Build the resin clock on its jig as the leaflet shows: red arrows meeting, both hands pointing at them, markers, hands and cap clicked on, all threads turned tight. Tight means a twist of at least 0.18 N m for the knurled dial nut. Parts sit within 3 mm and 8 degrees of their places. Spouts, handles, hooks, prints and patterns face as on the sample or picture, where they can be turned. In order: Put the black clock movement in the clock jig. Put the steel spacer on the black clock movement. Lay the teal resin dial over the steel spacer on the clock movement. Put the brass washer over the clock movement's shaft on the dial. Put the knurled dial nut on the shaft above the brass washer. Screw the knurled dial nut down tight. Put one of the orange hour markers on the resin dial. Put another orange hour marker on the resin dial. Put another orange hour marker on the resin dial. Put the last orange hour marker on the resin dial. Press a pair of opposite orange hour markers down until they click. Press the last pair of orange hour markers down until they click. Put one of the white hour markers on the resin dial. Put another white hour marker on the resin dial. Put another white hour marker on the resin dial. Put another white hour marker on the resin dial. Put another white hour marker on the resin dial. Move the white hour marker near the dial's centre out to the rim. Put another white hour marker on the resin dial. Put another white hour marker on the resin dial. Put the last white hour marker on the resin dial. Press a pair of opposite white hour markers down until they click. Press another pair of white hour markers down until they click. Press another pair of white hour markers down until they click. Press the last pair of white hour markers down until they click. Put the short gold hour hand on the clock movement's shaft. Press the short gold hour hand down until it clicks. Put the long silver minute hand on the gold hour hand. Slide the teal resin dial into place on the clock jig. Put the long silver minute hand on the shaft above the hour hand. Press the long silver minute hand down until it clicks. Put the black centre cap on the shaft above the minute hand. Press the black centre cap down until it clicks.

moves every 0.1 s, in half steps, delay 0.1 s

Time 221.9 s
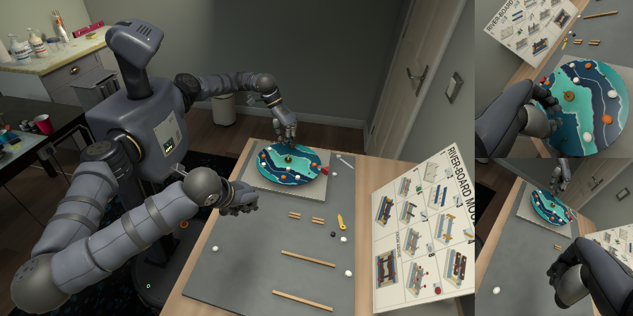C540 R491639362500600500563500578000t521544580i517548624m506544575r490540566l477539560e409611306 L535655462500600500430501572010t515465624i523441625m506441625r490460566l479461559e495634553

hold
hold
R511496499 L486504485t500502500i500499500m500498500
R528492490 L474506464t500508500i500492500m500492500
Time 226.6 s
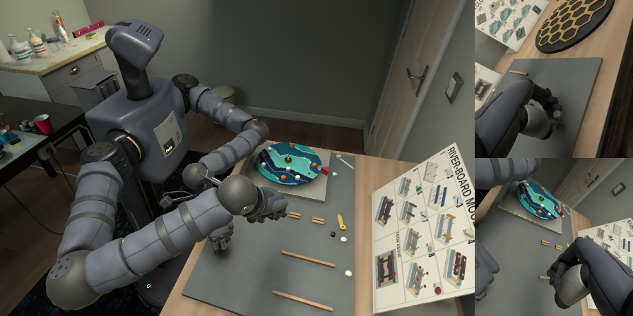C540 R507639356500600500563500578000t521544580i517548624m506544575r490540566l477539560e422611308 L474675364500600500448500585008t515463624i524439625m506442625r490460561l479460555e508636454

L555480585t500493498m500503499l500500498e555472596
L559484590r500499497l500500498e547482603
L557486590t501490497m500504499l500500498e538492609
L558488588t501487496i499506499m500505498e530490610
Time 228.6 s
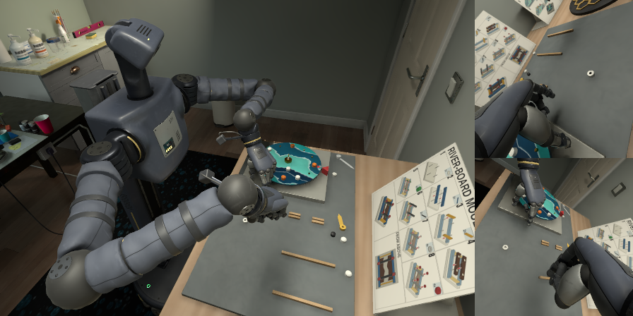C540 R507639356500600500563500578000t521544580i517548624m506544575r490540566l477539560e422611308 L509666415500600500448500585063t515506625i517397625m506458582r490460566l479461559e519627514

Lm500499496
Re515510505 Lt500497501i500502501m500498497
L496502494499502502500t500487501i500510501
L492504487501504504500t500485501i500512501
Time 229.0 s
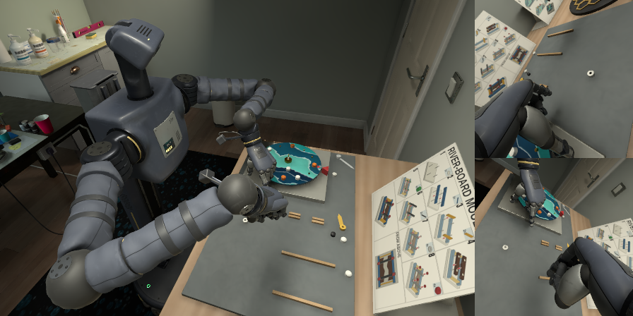C540 R507639356500600500563500578000t521544580i517548624m506544575r490540566l477539560e422612308 L509666415500600500448500585070t515511623i515396624m506457575r490460566l479461559e519627514

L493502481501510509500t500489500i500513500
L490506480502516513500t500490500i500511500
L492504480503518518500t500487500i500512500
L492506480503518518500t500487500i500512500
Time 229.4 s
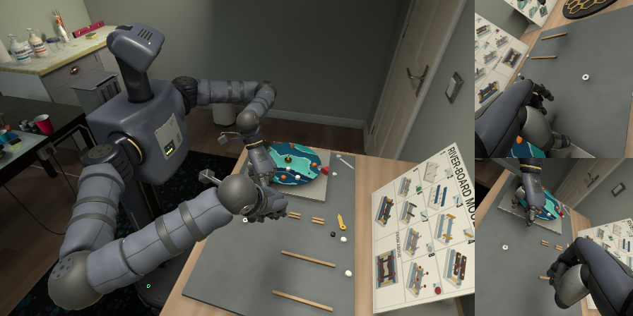C540 R507639356500600500563500578000t521544580i517548624m506544575r490540566l477539560e422612308 L507666411492600502456495590043t515493625i515414625m506456574r490460566l479461559e520629510

L492506479500518519500t500490500i500512500
L490506478500518519500t500491500i500512500
L492504479500518519500t500492500i500505500
L492504479500518519500t500492500i500505500
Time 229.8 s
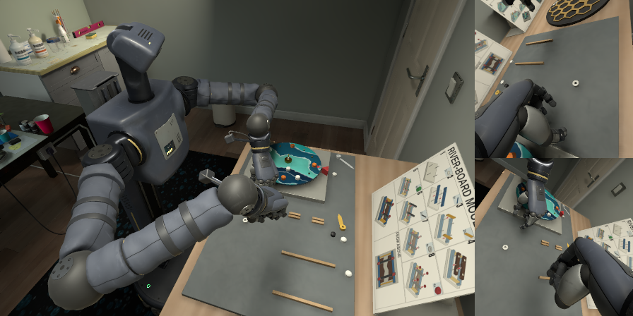C540 R507639356500600500563500578000t521544580i517548624m506544575r490540566l477539560e422612308 L506667407480598505467489594025t515481625i515427626m506456574r490460566l479461559e521630507

L492506480500518519500t500496500i500504500
L490506480498518518500t500498499i500504499e499512477
L490506480498516518500t500499500i500501500
L490506478498516518500t500499500i499500500
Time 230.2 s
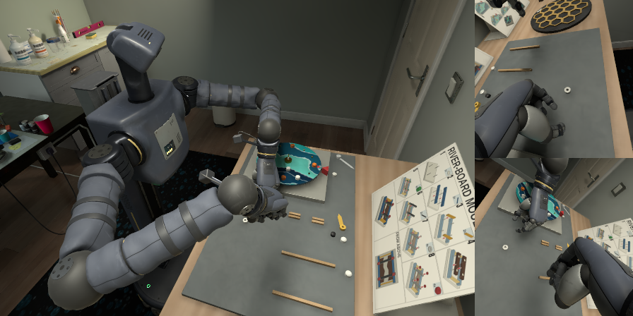C540 R508639356500600500563500578000t521544580i517548624m506544575r490540566l477539560e422612308 L504668403468594508482486597015t515474625i515433625m506456574r490460566l479461559e521632502

L492508479496516520500
L492508479496516520500i500501500
L492506480496516520500
L490506480496516520500
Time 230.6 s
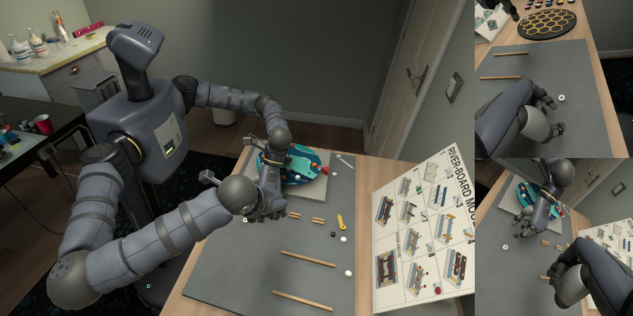C540 R508639356500600500563500578000t521544580i517548624m506544575r490540566l477539560e422612308 L502669397454588511498486599014t515473625i515433625m506456574r490460566l479461559e520637495

L490508480494516519500
L490508480494516519500
L492508480494516519500
L492508480493514521500
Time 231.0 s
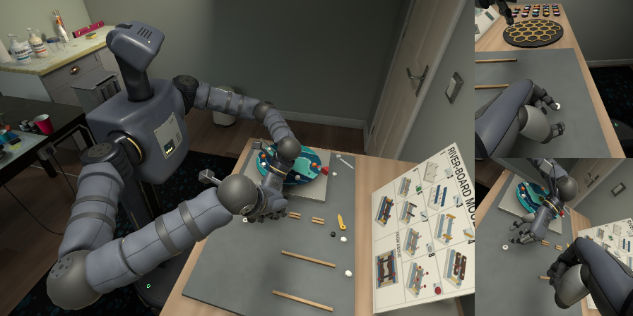C540 R507639356500600500563500578000t521544580i517548624m506544575r490540566l477539560e422612308 L500670393443581514512491599014t515473625i515433625m506456574r490460566l479461559e518642487

L492508480493514521500
L490510480494514519500
L490514480493510515500
L489516482497504510500
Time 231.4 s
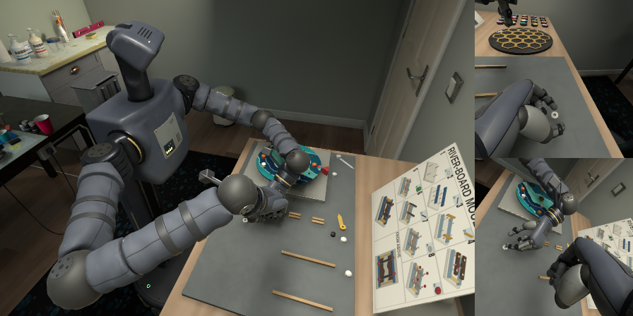C540 R507639356500600500563500578000t521544580i517548624m506544575r490540566l477539560e422612308 L498671388433573517523498597014t515473625i515433625m506456574r490460566l479461559e515647479

L491512489499502504500
L495506496
hold
hold
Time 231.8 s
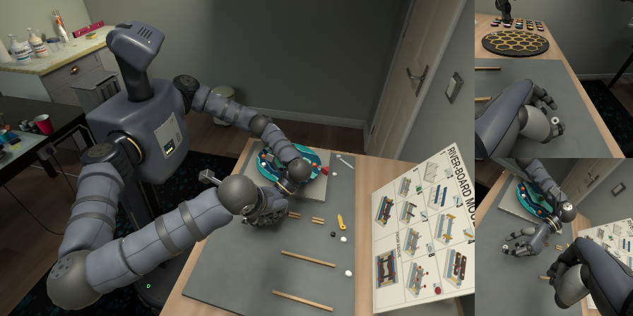C540 R507639356500600500563500578000t521544580i517548624m506544575r490540566l477539560e422612308 L497673386432571517524500597014t515473625i515433625m506456574r490460566l479461559e514648477

hold
hold
L497500501
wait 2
L497512501
L497526501
L497530501
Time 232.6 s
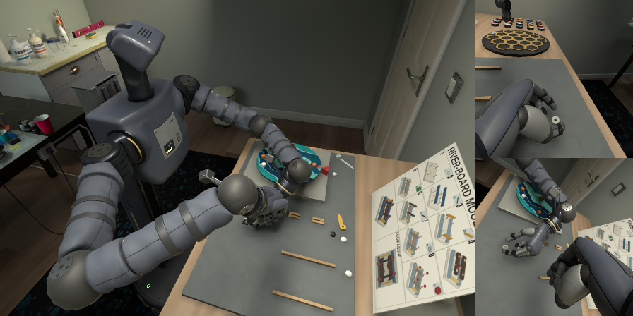C540 R507639356500600500563500578000t521544580i517548624m506544575r490540566l477539560e422612308 L497675386432571517524500597014t515473625i515433625m506456574r490460566l479461559e514648477

L497526501
L497516501
hold
L497502503
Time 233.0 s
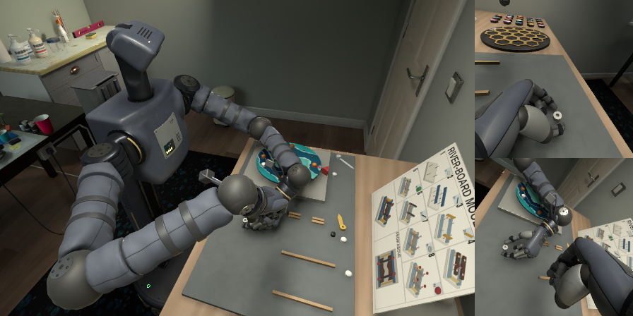C540 R507639356500600500563500578000t521544580i517548624m506544575r490540566l477539560e422612308 L497679386432571517524500597014t516473625i515433625m506456574r490460566l479461559e513651477

Lt499495500i500504500
Lt499495500i500505500
Lt499495500i500505500
Lt499496499
Lt500491498i501508498m500500498r500500499l500500499
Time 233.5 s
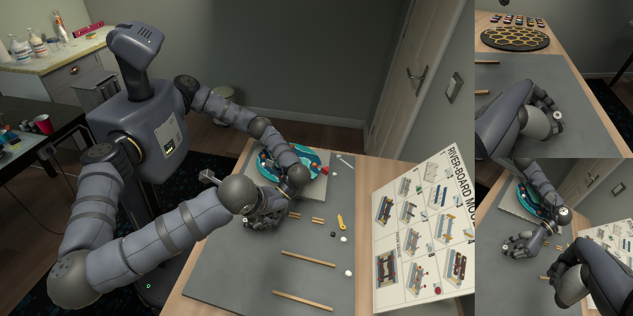C540 R507639356500600500563500578000t521544580i517548624m506544575r490540566l477539560e422612308 L497679386432571517524500597008t516470625i516438626m506456574r490460566l479461559e513651477

Lt500485495i502513495m500500497r500500497l500500497
L497500501t500487496i502511496m500500497l501500497
L497492501499500497500t500493498i501505498m500500497r500500497
L497484501498500493500m500500497r500500497l501499498
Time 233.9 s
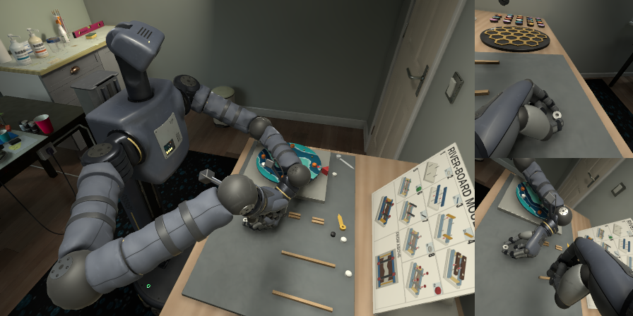C540 R507639356500600500563500578000t521544580i517548624m506544575r490540566l477539560e422612308 L497679386432571517524500597003t515466624i516440625m506456571r490460563l479461557e513651477

L496482501495500482500m500500497l500500498e511476506
L493486502493500470500m500500497r500500497l500500498
L492490504492500466500m500500497l500500498
L492492504491500463500m500500497r500499497l500499498
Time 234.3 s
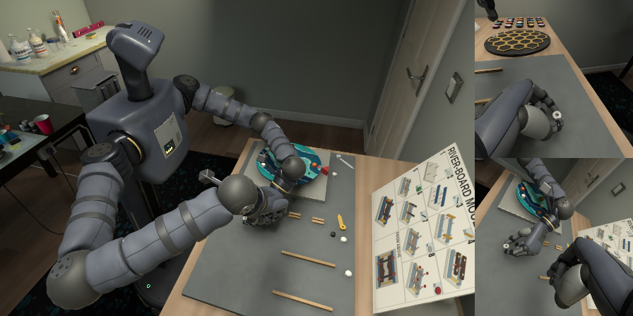C540 R507639356500600500563500578000t521544580i517548624m506544575r490540566l477539560e422611308 L497676386446583513524500597004t515466624i516440625m506456567r490460560l479460554e516646481

L491492501491500463500
L491492501490500465500t502494499m500500497l500499499
L491494503492500466500
L492494504493500464500r500499499l500499499
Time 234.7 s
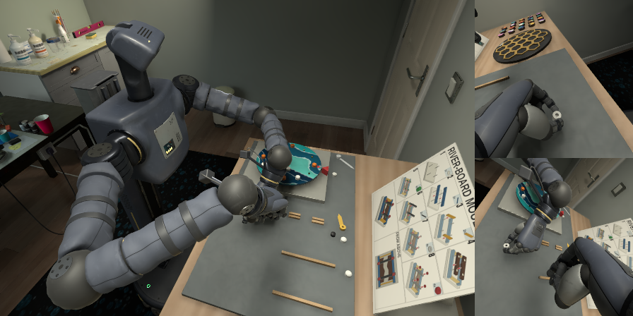C540 R507639356500600500563500578000t521544580i517548624m506544575r490540566l477539560e422611308 L497675386467594508524501597004t516466624i516440625m507456564r490459558l478459552e517642484

L491494501491500463500
L491496503491500463500e508474507
L491498503491500463500
L491498503493500464500
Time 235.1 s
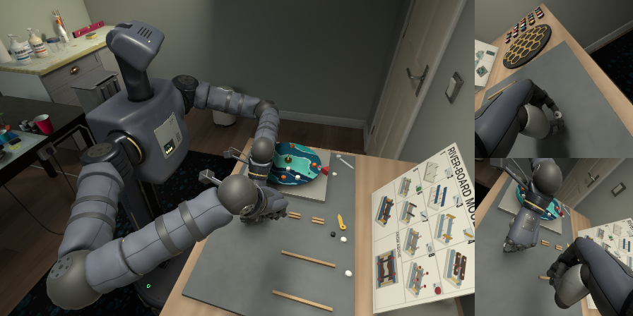C540 R507639356500600500563500578000t521544580i517548624m506544575r490540566l477539560e422612308 L496673386496600501524500597004t516466624i516440625m507456563r490458557l478458552e520636487

L488502505492500466500
L489504503490500465500
L491508503491500463500
L491508503493500464500
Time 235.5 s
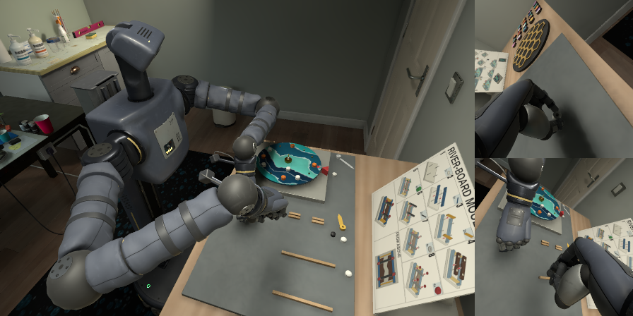C540 R507639356500600500563500578000t521544580i517548624m506544575r490540566l477539560e422612308 L496674387519598495524500597004t516466624i516440625m507456563r490458557l478458552e520634487

L491508503493500464500
L491508501491500463500
L491510501491500463500
L493510502493500464500
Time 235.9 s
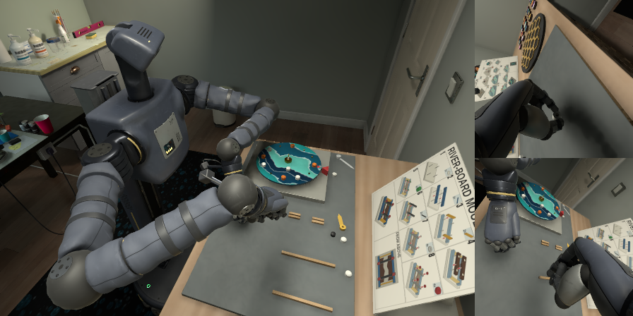C540 R507639356500600500563500578000t521544580i517548624m506544575r490540566l477539560e422612308 L495675387547588488524500597004t516466624i516440625m507456563r490458557l478458552e520635484

L493510502492500466500
L493510502491500468500e495510488
L493510502494502473500e497506491
L496510501495500482500
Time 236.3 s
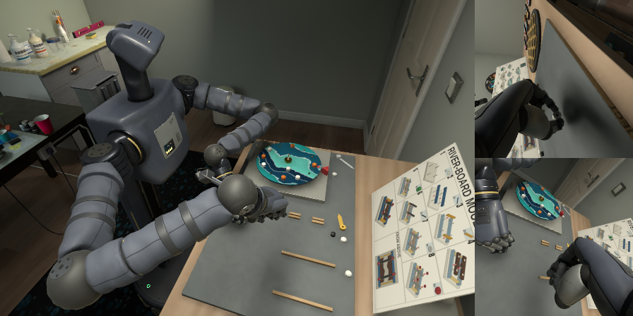C540 R507639356500600500563500578000t521544580i517548624m506544575r490540566l477539560e422612308 L495676387566574484524500597004t516466624i516440625m507456563r490458557l478458552e518638481

L497514501497500491500
L497514501
L497510501
hold
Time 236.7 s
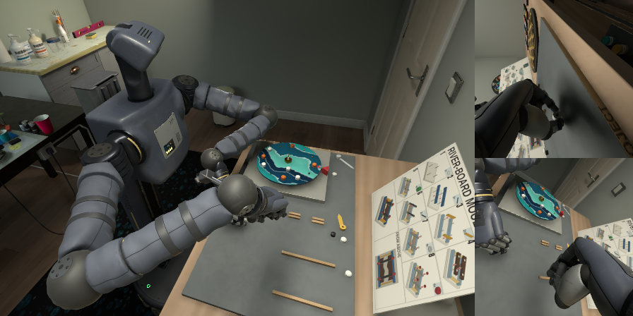C540 R508639356500600500563500578000t521544580i517548624m506544575r490540566l477539560e422612308 L495679387569571483524500597004t516466624i516440625m507456563r490458557l478458552e518640481

L497502501
hold
Lt501495498i500504499
Lt500498500i500501500
Lt500501500i500499500
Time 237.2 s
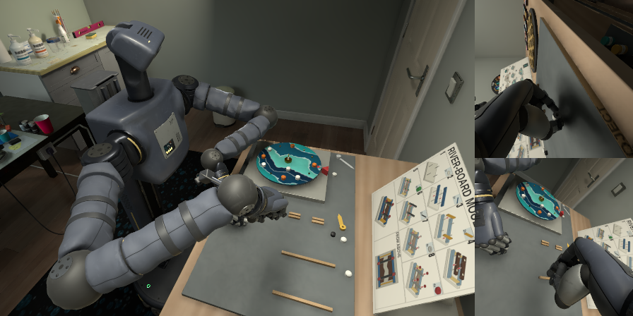C540 R507639356500600500563500578000t521544580i517548624m506544575r490540566l477539560e422612308 L495679387568571483524500597004t516466624i516439625m507456563r490458557l478458552e518640481

Lt500503500i500498500
Lt500504500i500497500
Lt500504500i500496500
Lt500505500i500497500m500500502r500500502l500501501
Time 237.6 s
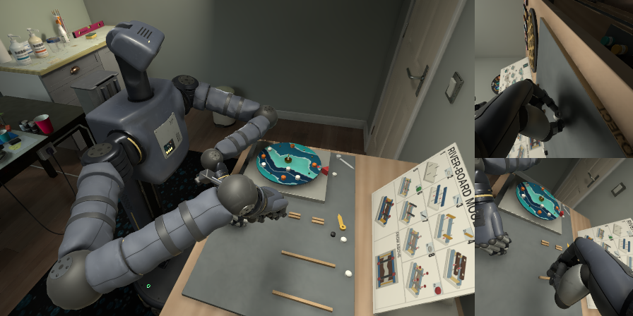C540 R507639356500600500563500578000t521544580i517548624m506544575r490540566l477539560e422612308 L495679387568571483524500597010t516470624i516436625m507456563r490458557l478458552e518640481

Lt499504500m500500506r500501504l500500503
Li499498500l500501504
Lm500499505r500503504
L497498501m500499503r500502503l501503504
